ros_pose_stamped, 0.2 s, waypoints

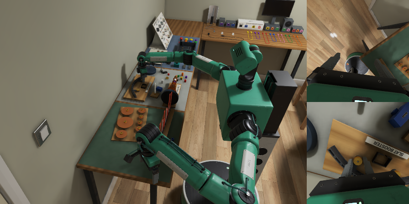R 675 -601 43, 0 1 -100, -42 91 1, 33. L 499 455 284, 0 0 -100, 55 -84 0, 110. Base. Camera 424 1045 1116, 8 -78 -62, -99 -10 1
right_pose: {position: {x: 0.6753, y: -0.6009, z: 0.0434}, orientation: {x: 0.215, y: -0.977, z: -0.004, w: 0.000}}
right_gripper: {position: 0.0330}
left_pose: {position: {x: 0.4991, y: 0.4552, z: 0.2843}, orientation: {x: -0.958, y: -0.287, z: 0.001, w: 0.000}}
left_gripper: {position: 0.1100}
base: {forward: 0.0000, left: 0.0000, turn_left: 0.000}

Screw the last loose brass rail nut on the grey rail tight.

right_pose: {position: {x: 0.6745, y: -0.6001, z: 0.0434}, orientation: {x: 0.322, y: -0.947, z: -0.004, w: 0.001}}
right_gripper: {position: 0.0390}
left_pose: {position: {x: 0.4986, y: 0.4551, z: 0.2846}, orientation: {x: -0.958, y: -0.287, z: 0.001, w: 0.000}}
base: {forward: -0.0001, left: 0.0001, turn_left: 0.000}
